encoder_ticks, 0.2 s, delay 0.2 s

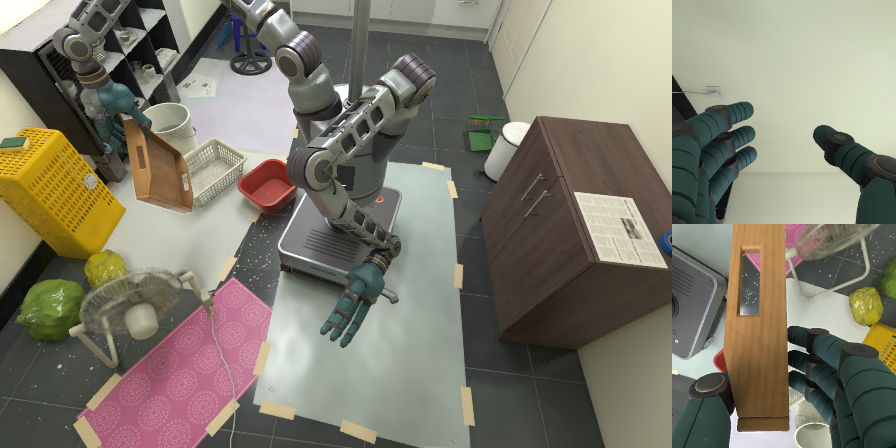R joints 100 31 66 99 -45 64 39, 397 -711 904, -1 10 -100, 51 -86 -9, 3, tips 0 -17 232, 37 14 235, 0 14 234, -37 15 234. L joints -22 99 -48 117 12 -112 -146, 745 206 747, 98 -21 1, -1 1 100, 84, tips 0 57 232, 37 -54 235, 0 -55 235, -37 -55 235. Torso joints 9. Camera 1103 293 1772, -57 -17 -81, -33 94 3
3187,2406,2799,3173,1535,2782,2491,3,0,-17,232,37,14,235,0,14,234,-37,15,234,1803,3173,1504,3375,2179,770,392,84,0,57,232,37,-54,235,0,-55,235,-37,-55,235,9

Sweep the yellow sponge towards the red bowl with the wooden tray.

3329,2357,2838,3264,1452,2577,2417,0,0,0,225,37,1,229,0,2,229,-37,1,229,1804,3174,1504,3375,2179,771,392,85,0,58,232,37,-55,235,0,-55,235,-37,-55,235,10
